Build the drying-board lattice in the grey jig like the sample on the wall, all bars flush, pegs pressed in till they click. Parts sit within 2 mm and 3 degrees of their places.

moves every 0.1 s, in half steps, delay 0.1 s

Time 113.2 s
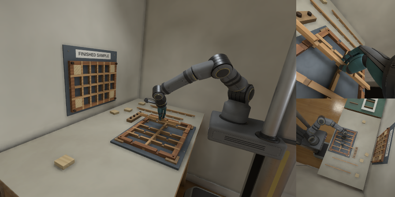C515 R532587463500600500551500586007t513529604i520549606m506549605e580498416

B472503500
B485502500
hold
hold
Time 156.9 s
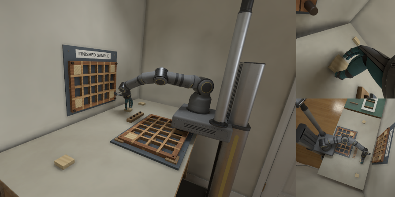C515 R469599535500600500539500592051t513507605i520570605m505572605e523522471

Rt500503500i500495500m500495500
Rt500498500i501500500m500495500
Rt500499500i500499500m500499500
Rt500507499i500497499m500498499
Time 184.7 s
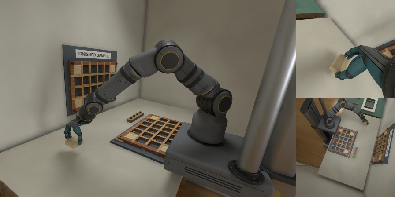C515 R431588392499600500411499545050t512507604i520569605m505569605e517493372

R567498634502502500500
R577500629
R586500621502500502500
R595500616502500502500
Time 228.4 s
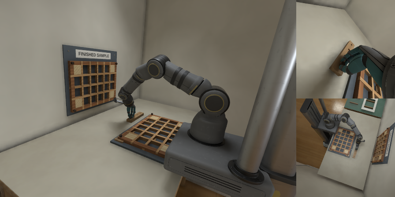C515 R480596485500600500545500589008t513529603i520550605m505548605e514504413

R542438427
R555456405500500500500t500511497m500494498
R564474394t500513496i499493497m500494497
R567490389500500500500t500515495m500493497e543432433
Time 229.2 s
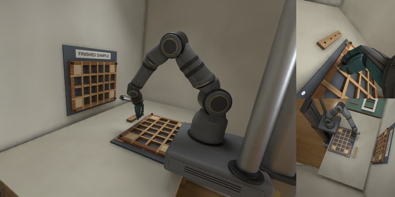C515 R496584458499600501544500590006t513529604i520549605m505547605e525481394

R541500432
R525500460
hold
Rt499509497i499496499m500495498
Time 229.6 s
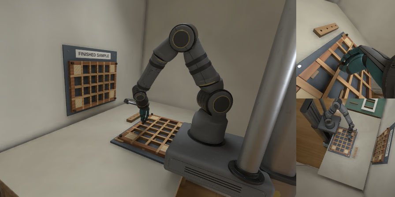C515 R503584445499600501544500590006t513529604i520549605m505547605e531476388

hold
hold
Ri499495498 B498502500
B491507500
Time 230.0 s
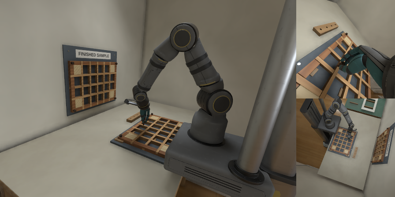C515 R504584445499600500544500590007t513529604i520550605m505547605e531476388

R500500500 B480513500
B469520500
B460527500
B453532500
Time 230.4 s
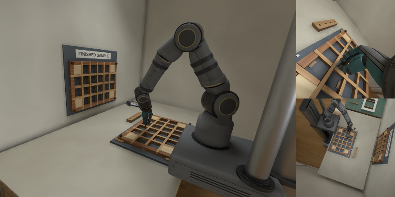C515 R508585438500600500544500590007t513529604i520549605m505547605e536476380

B448535500
B446536500
B446536500
B448535500
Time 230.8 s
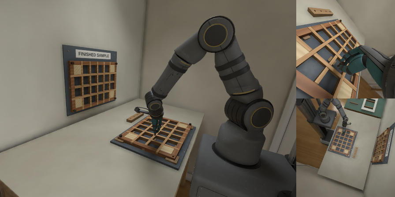C515 R521585415500600500544500590007t513529604i520549605m505547605e549476358

B452532500
B458528501
B467522501
B477516500
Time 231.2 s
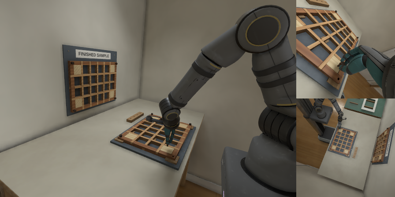C515 R534584394499600500544500590007t513529604i520549605m505547605e561476338

B488508500
hold
hold
hold
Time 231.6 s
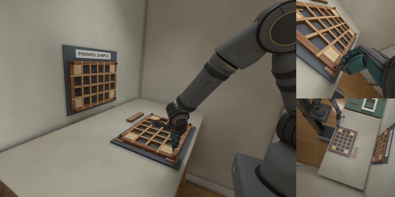C515 R538585388499600500544500590007t513529604i520549605m505547605e565476331

hold
hold
hold
R504512501
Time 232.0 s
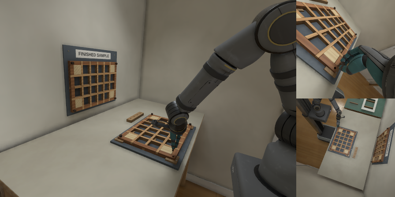C515 R537585388500600500544500590007t513529604i520549605m505547605e565476331

R508522501
R508522501
hold
hold
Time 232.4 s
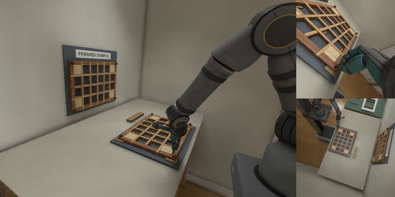C515 R538587388500600500544500590007t513529604i520549605m505547605e564477331

hold
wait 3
R498508498503500495500
R495518497507500493500
R496522499507500493500
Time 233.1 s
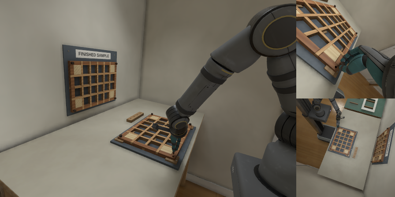C515 R538588388501600501544499590007t513529604i520549605m505547605e563478331

R498518500
R503512504
R505510503
hold
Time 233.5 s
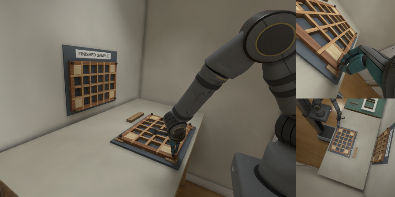C515 R538591388503600504544495590007t513529604i520549605m505547605e559481329

R502506502
hold
hold
hold
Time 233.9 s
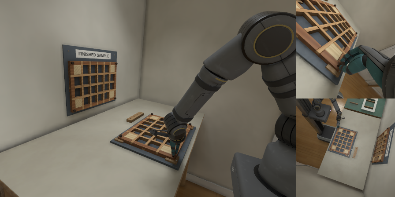C515 R539592388503600504544495590007t512529604i520549605m505547605e558482329

R498502500
R498506500
R500508500
R500510500
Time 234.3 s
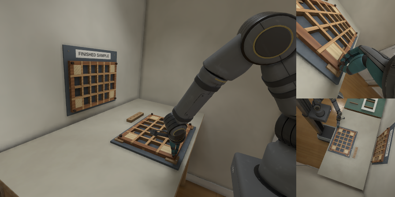C515 R538593388503600504544495590006t511529603i520549605m505547605e558482329

R500512502t501510497i498494499m500494497
R500512502t502512496i498493498m500493496
R500512502t502513495i498492497
R498508500t501510497i499494498m499495497
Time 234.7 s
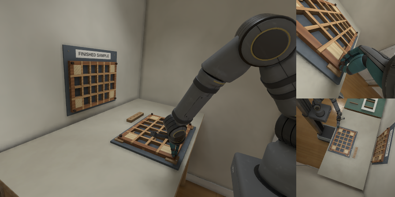C515 R539594388503600504544495589006t511529603i520549605m506546605e557483329

R498506500500500500500t500504499i500498499m500498499
R498502500t500499500i500501500m500501500
R500498500t500499500i500502500m500502500
R500492502t500498500i500502500m500502500
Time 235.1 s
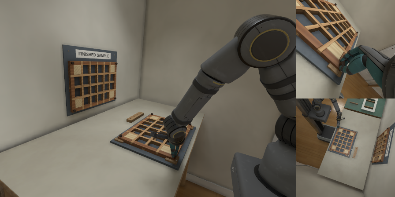C515 R539594388503600504544495589009t511528604i520550605m505547605e557483329

R500478502t500498500i500502500m500503500
R501466504t500495500i500504500m500506500
R504466512494500503500t501496500m500507500
R509474521491500505500
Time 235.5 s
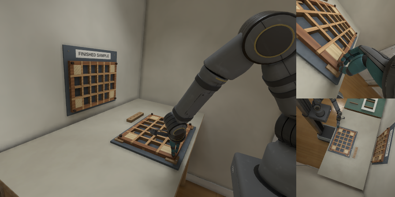C515 R539591388503600504544495589016t511524604i520554605m505552605e559482329

R510488525t501499501
R509500523t501500501
R506510513
R503516508
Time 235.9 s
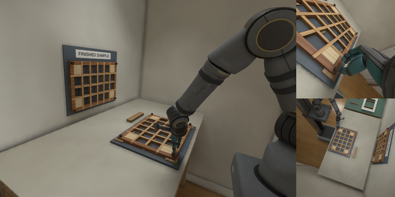C515 R540589391501600500544500590021t512523604i521556605m505556605e562479332

R503522504
R500524502
R500526502
R500530500
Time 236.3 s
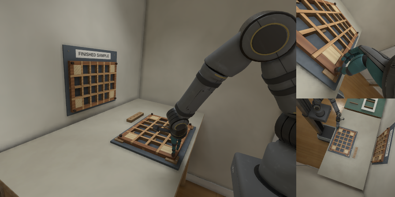C515 R540591392500600500544500590021t513523605i521556605m505556605e560481332

R500526502500500500500
Rt501500500
hold
hold
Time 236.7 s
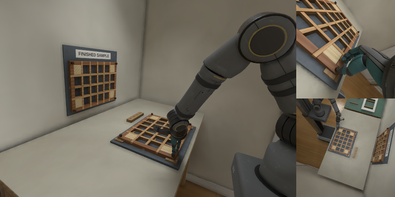C515 R540593392499600499545501590020t512523604i521556605m505556605e559481333

Rt501499501
hold
Rt502499501
hold
R500512500
R500498500t502498501
R500480502t502498502
R498462502
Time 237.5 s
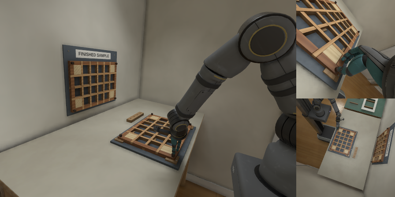C515 R540593392499600499545501589020t513523604i521556605m505556605e559481333

R512438496t500493500i499507500m500507500
R536418485t499491499i499510500m500510500
R555414476t499493499
R559418473
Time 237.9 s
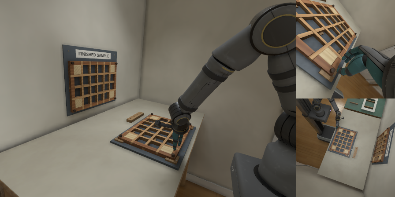C515 R542584391500600500544500590032t514517605i520561605m505562605e566476332

R548438479
R529464488
R513486494
hold
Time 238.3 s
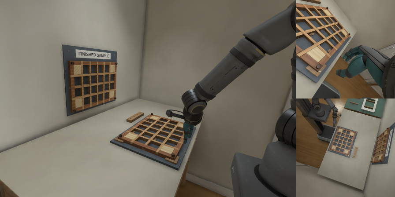C515 R550573387500600500544500590040t513513604i520565605m505566605e583468332

hold
hold
hold
hold
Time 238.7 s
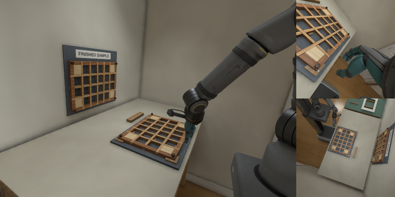C515 R550573387500600500544500590040t513513604i520565605m505566605e584467332

hold
hold
hold
hold
